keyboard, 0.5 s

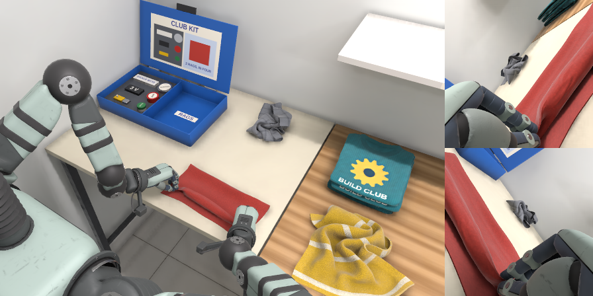R 47 828 556, 11 92 39, 22 -40 89, 0, tips 13 32 105, 19 41 105, 4 39 105, -11 39 102. L -148 829 684, 32 91 25, -70 41 -59, 0, tips 13 -32 105, 18 -41 105, 7 -41 106, -10 -38 102. Base. Camera 853, -1 70 71, 100 1 0

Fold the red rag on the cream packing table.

R> d1 r2 z31 thumb -3 -47 14 index 3 38 9 middle -1 29 6 ring 0 23 0 L> d1 r2 z31 thumb -4 51 15 index 3 -39 9 middle 0 -30 5 ring -2 -24 1
